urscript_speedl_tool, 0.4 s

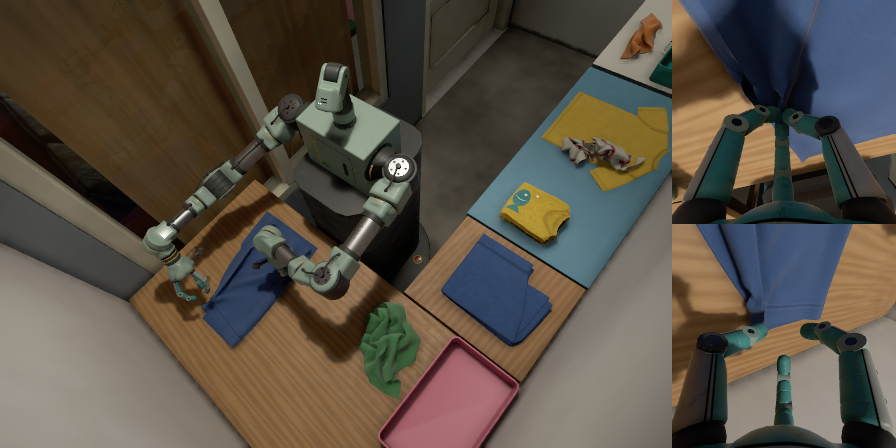R -699 1304 448, 31 83 -47, 29 -55 -78, 44, tips 0 -30 147, 26 15 147, -26 15 147. L -405 1381 552, 0 100 1, -82 0 58, 3, tips 0 6 146, 10 -6 146, -8 -7 147. Base. Camera 2204, -14 88 45, 99 16 0

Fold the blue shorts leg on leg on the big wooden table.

speedl(in_tool([0.000, 0.000, 0.000, 0.00, 0.00, 0.00]), a=5) # right
rq_move(176) # right
set_thumb([0.000, 0.000, 0.000]) # right
set_index([0.000, 0.000, 0.000]) # right
set_middle([0.000, 0.000, 0.000]) # right
speedl(in_tool([0.001, -0.004, 0.030, 0.00, 0.01, 0.00]), a=5) # left
rq_move(196) # left
set_thumb([0.000, 0.000, 0.000]) # left
set_index([0.000, 0.000, 0.000]) # left
set_middle([0.000, 0.000, 0.000]) # left
set_base([0.000, 0.000, 0.000])
